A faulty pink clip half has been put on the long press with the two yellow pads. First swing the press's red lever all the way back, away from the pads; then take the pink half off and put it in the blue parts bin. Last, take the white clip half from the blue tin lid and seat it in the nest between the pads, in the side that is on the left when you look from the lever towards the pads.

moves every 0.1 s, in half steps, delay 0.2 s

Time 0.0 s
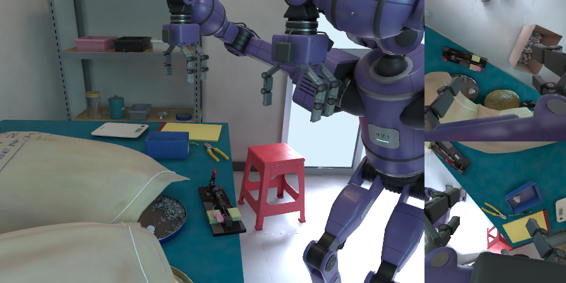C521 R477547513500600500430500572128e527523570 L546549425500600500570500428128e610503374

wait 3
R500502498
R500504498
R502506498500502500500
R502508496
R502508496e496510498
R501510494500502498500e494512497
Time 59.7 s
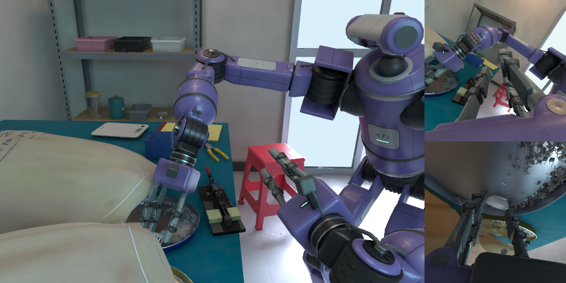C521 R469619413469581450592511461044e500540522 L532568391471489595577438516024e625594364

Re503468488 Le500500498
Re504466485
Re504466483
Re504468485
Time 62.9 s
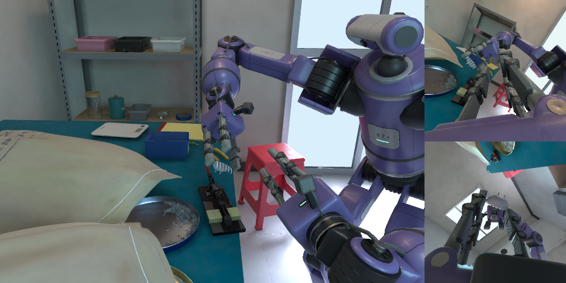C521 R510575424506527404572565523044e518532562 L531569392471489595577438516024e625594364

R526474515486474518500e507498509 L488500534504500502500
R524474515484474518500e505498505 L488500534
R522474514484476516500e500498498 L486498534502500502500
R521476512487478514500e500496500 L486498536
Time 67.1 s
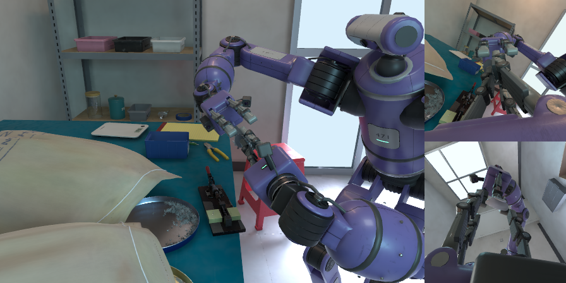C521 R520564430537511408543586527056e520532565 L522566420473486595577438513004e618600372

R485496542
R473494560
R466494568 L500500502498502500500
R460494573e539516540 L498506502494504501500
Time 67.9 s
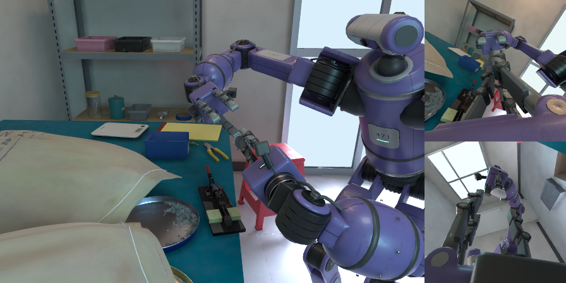C521 R510562451537511408542586527056e532536577 L522567421476491597578438513004e616598371

R456494572 L497524512468518498500
R458496569 L496526515468518498500
R461496563 L496524515468518498500
R469498548 L497524512466518498500
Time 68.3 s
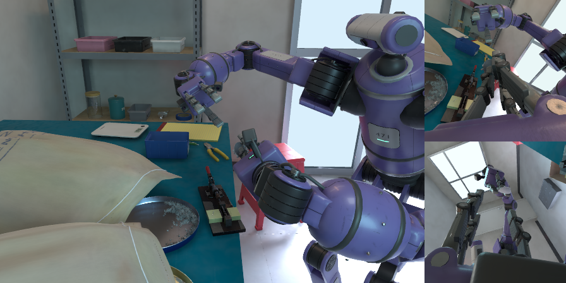C521 R500561467537511408543586527056e537538581 L521572424488514598579441517004e609588370

R480498533 L497524512466516498500
R490498515 L495524513468516498500
L495526513468518498500
L497526512468518498500
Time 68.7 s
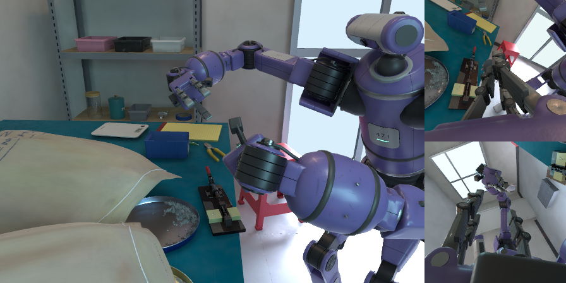C521 R494561478537511408543586527056e539537582 L520578427502538592580444521004e601577371

L497524512468518500500
R500500500 L497522512468518500500
L495522513468516498500
L495524513468516498500e467454524
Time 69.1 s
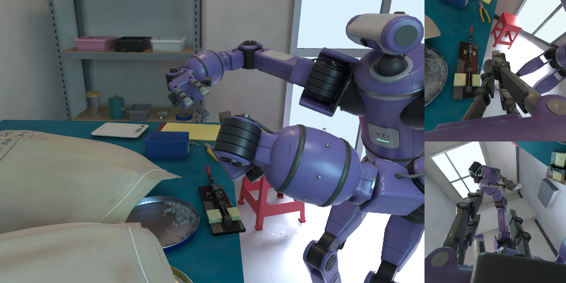C521 R493561479537511408543586527056e539537582 L520584430516561577583449523004e590566377

L497524512468518498500e471448524
L497524510468518500500e471444526
L495522511468518500500e473450531
L495522513468518498500e470456540
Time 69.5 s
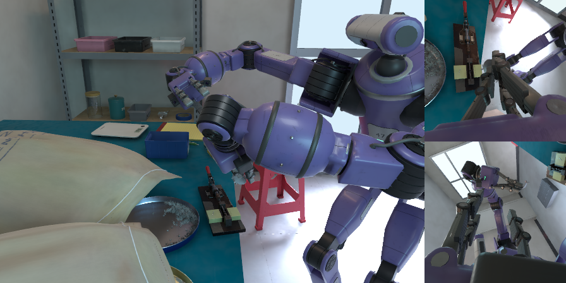C521 R493561479537511408543586527056e539538582 L519590432527578557585453523004e583555383

L495526513468516498500e471458542
L494534515468518500500e471468546
L492542515468518500500e470474552
L488550518472516499500e470482556
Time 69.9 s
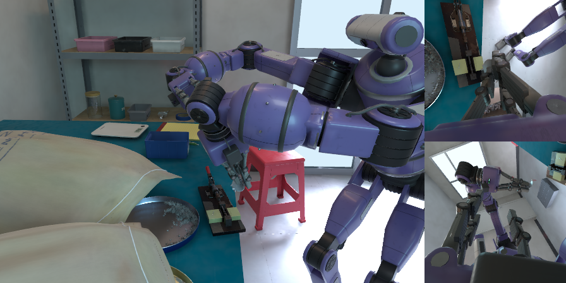C521 R493561479537511408543586527056e539537582 L518594435534587535587457523004e578548390

L486552518474514499500e472496558
L489542513480510500500
L493528509488506501500
L498514504494504501500
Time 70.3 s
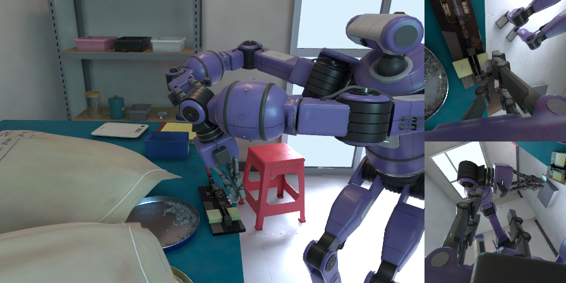C521 R493561479537511408543586527056e539537582 L516605438538592510590461521004e571545402

hold
hold
hold
L500502500
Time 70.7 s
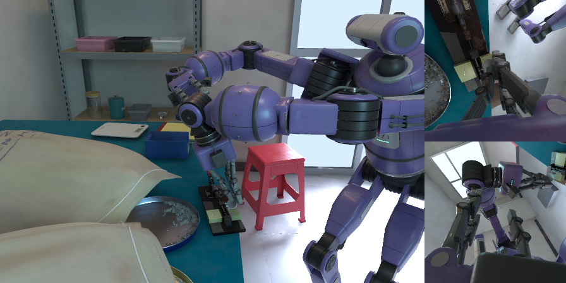C521 R493561479537511408543586527056e539538582 L515609440537593503591463520004e570546406

L498508500502498500500
L498512500502498502500
L500510500502498502500
L500508500
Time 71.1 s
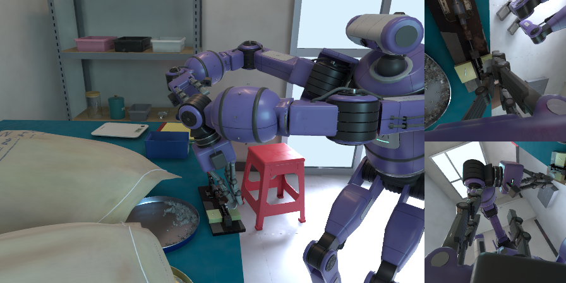C521 R493561479537511408543586527056e539538582 L515610440537593504590462520004e570546406

L500510502
L500512502
L500500500
hold
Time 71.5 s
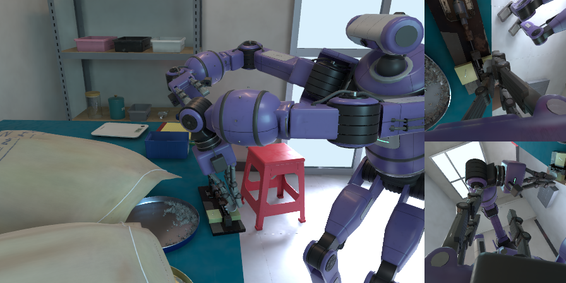C521 R493561479537511408543586527056e539538582 L515612440537593505591463521004e570547405

hold
hold
hold
hold
hold
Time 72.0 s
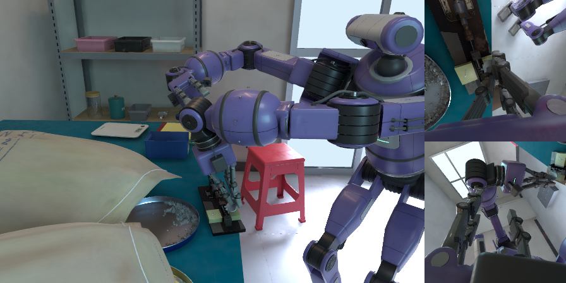C521 R493561479537511408543586527056e539538582 L515612440537593505591463521004e570547405

L500500500499500508500
L502500502496500515500
L504500500496500517500
L502500500496500517500
L502502500497500512500
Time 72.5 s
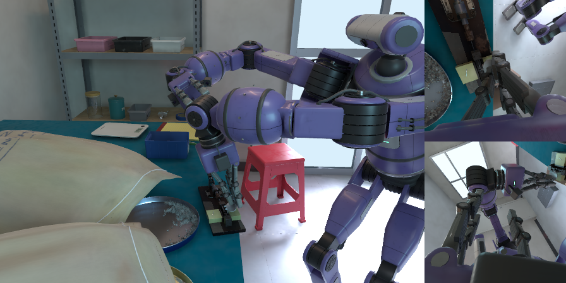C521 R493561479537511408543586527056e539538582 L515612440530595503593470521004e572546402

L502506500499500506500
L500508500
L498510500
L498510500
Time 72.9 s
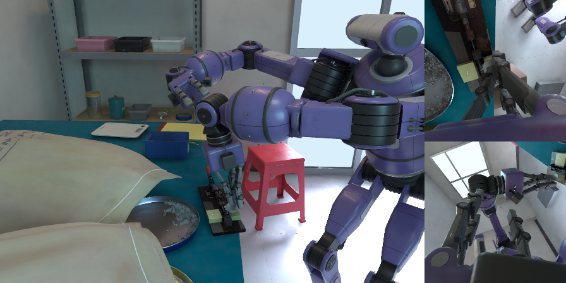C521 R493561479537511408543586527056e539538582 L516613440522597501595478522004e574545397

L500508500
L500506500
L500506500
hold
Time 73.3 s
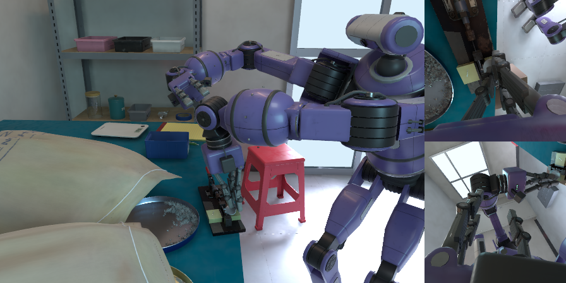C521 R493561479537511408543586527056e539538582 L515615440522597501595478522004e574546397

hold
L500500500500500500513
hold
hold
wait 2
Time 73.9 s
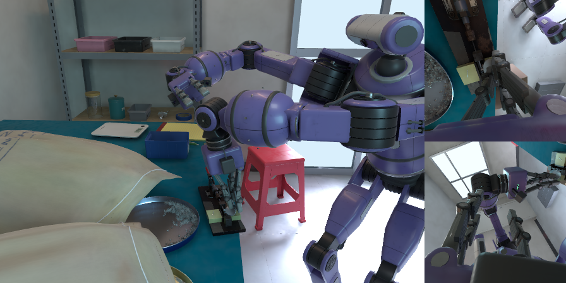C521 R493561479537511408543586527056e539538582 L515615440522597501595478522004e574546397

hold
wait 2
L496486500
L494468501500500500521
L494460499
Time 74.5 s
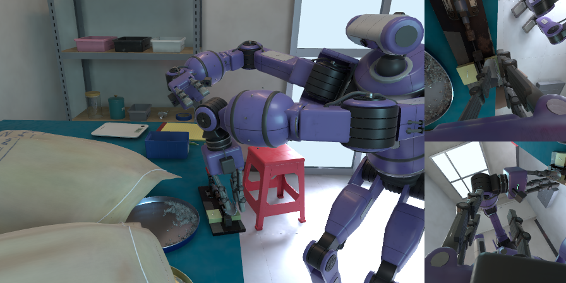C521 R493561479537511408543586527056e539538582 L515615440523597501595478522019e574546397

L498458496
L511452489
L524444483
L530440480
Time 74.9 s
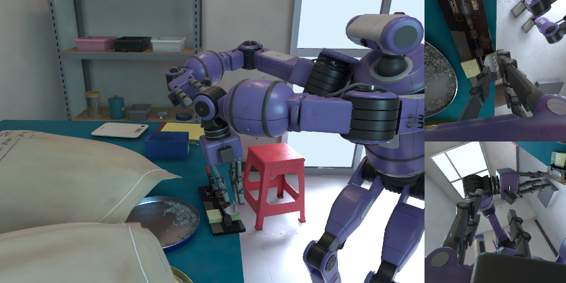C521 R493561479537511408543586527056e539538582 L514607440522597501595478522020e574542398

L532444482
L526456485
L517470488
L507488495
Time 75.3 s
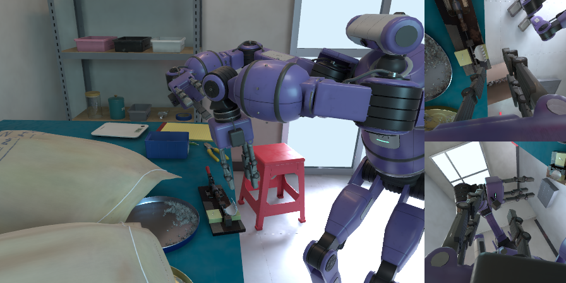C521 R493561479537511408543586527056e539538582 L520594436522598501595478522040e579535391

hold
L500500500
L500500500
hold
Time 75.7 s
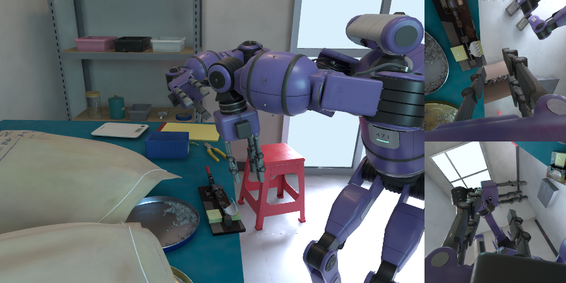C521 R493561479537511408543586527056e539538582 L523590434522597501595478522040e580533389

hold
hold
hold
hold
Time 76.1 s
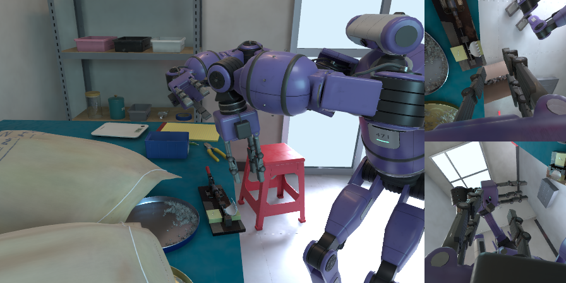C521 R493561479537511408543586527056e539538582 L523590434522597501595478522040e580533389

hold
hold
hold
hold
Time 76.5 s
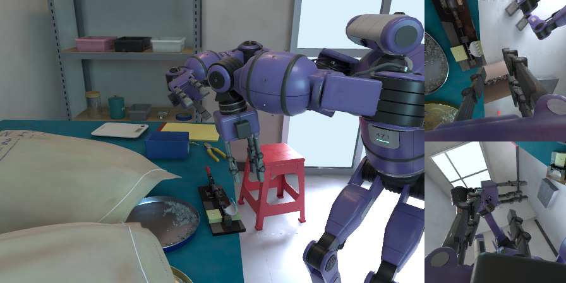C521 R493561479537511408543586527056e539538582 L523590434523597501595478522040e580533389

done
